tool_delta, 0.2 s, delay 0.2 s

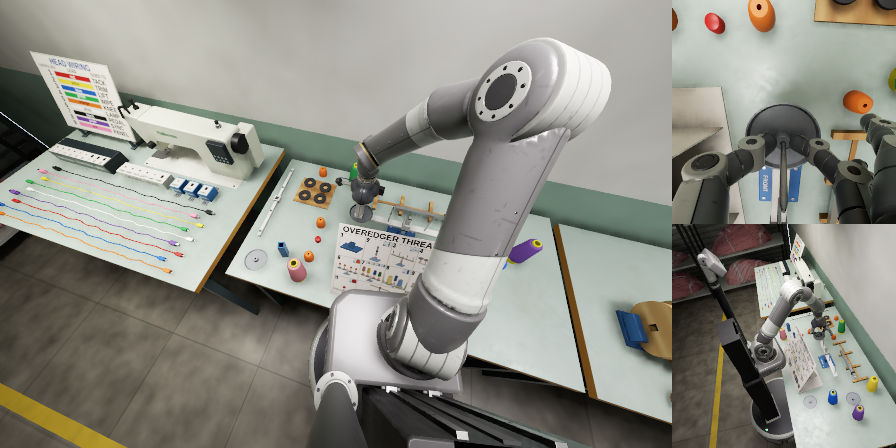R 99 720 494, 1 100 0, 30 0 95, 13, tips 0 -20 175, 30 95 176, 0 16 178, -30 94 176. Base. Camera 1568, 0 86 51, 100 0 0

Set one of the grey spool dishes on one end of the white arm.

R502499482500500500511t500493501i500504498m500508500r500504498 B500500500
